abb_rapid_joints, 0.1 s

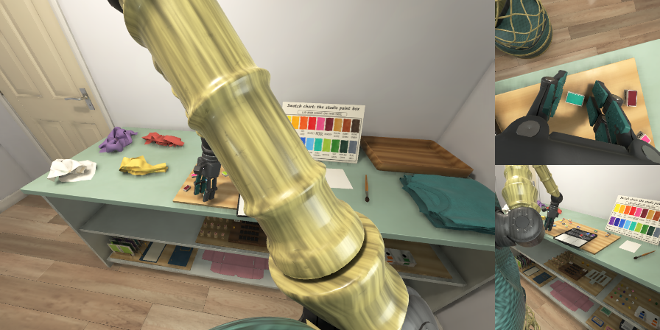R joints 141 -9 -21 116 51 -52 26, 641 -267 43, -5 33 -94, 98 18 1, 46. Torso joints 528. Base. Head -40 36. Camera 117 -56 573, 62 -52 -59, -64 -77 0
MoveAbsJ [141.4,-8.7,-21.3,115.6,51.5,-51.7,25.7], vmax, fine, tool0;
g_MoveTo 45.8;
Set_torso [528.2];
Set_base [0.0,0.0,0.0];
Set_head [-39.9,36.0];

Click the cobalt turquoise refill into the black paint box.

g_MoveTo 17.8;
Set_base [-0.1,0.0,0.0];
